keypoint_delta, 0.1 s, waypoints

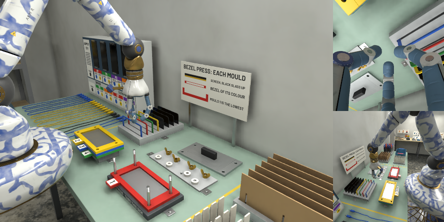R -116 353 872, -1 100 0, 44 1 90, 22, tips 0 -20 147, 16 9 147, -16 9 147. Base. Camera 473, -1 35 94, 100 2 0

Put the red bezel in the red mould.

R495499523500500513497499493t500501498i493495497m508495497 B501501500
